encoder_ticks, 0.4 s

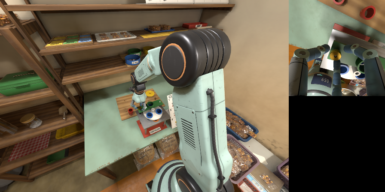R joints -3 21 109 1 46 101, 464 23 1031, 1 1 -100, -16 -99 -1, 36, tips 0 -26 147, 21 13 146, -22 13 147. Torso joints 320. Base. Head -24 44. Camera 43 176 1576, 65 -30 -70, -41 -91 0
2019,2283,3285,2057,2570,3198,36,0,-26,147,21,13,146,-22,13,147,320,0,0,2048,1771,2549

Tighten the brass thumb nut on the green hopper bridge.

2014,2267,3310,2056,2560,3203,23,0,-18,147,19,11,147,-15,9,147,320,0,0,2048,1773,2550
